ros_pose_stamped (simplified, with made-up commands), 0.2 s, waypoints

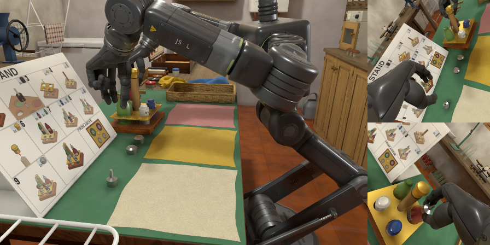R 523 24 134, 4 3 -100, 96 29 4, 16, tips 14 30 124, 23 60 126, 5 61 124, -10 43 56, -22 42 51. L 500 419 193, 0 0 -100, -64 77 0, 36, tips 15 -21 124, 23 -72 126, 6 -72 125, -10 -40 66, -21 -39 60. Base. Camera 364 1066 385, -2 -93 -36, -100 3 0
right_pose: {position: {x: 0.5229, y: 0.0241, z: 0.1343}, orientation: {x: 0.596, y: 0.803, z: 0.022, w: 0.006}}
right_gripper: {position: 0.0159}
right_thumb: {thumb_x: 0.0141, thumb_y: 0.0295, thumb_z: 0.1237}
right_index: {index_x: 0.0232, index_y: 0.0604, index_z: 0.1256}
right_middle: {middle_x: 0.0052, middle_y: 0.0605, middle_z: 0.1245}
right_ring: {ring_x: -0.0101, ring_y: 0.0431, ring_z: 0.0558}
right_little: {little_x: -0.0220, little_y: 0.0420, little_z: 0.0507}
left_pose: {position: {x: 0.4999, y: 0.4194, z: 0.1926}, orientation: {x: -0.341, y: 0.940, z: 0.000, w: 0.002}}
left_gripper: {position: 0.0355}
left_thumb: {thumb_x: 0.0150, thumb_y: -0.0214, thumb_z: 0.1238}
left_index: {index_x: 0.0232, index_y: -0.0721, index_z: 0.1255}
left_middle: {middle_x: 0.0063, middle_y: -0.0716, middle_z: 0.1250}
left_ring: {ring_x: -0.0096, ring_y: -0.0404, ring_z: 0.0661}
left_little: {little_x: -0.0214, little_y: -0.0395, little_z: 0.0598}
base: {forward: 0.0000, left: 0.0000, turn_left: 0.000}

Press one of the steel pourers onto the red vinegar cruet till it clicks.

right_pose: {position: {x: 0.5231, y: 0.0236, z: 0.1293}, orientation: {x: 0.596, y: 0.803, z: 0.015, w: 0.001}}
right_gripper: {position: 0.0013}
right_thumb: {thumb_x: 0.0170, thumb_y: 0.0534, thumb_z: 0.1157}
right_index: {index_x: 0.0210, index_y: 0.0451, index_z: 0.1198}
right_middle: {middle_x: 0.0052, middle_y: 0.0511, middle_z: 0.1203}
right_ring: {ring_x: -0.0102, ring_y: 0.0434, ring_z: 0.0557}
right_little: {little_x: -0.0209, little_y: 0.0402, little_z: 0.0521}
left_pose: {position: {x: 0.5004, y: 0.4195, z: 0.1924}, orientation: {x: -0.341, y: 0.940, z: 0.000, w: 0.002}}
left_thumb: {thumb_x: 0.0151, thumb_y: -0.0220, thumb_z: 0.1245}
left_middle: {middle_x: 0.0063, middle_y: -0.0724, middle_z: 0.1250}
left_ring: {ring_x: -0.0098, ring_y: -0.0400, ring_z: 0.0662}
left_little: {little_x: -0.0204, little_y: -0.0394, little_z: 0.0590}
